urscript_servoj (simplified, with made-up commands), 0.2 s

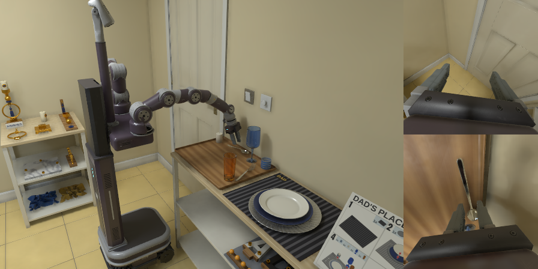R joints 5 66 15 43 -16 45 90, 655 -279 867, 20 -21 -96, 98 11 18, 30. L joints 91 -6 79 95 -66 -54 -165, 220 527 945, 73 45 -51, 55 -84 3, 94. Torso joints 723. Base. Camera -441 -1636 1674, 48 78 -40, 85 -52 0
right: servoj([0.0808, 1.1517, 0.2531, 0.7535, -0.2762, 0.7839, 1.5738])
right: rq_move(174)
left: servoj([1.5880, -0.1038, 1.3759, 1.6583, -1.1560, -0.9373, -2.8766])
left: rq_move(0)
set_torso([0.723])
set_base([0.000, 0.000, 0.0000])

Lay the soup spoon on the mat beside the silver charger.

right: servoj([0.0832, 1.2516, 0.2324, 0.6877, -0.2810, 0.7702, 1.5846])
set_base([0.000, 0.000, -0.0002])
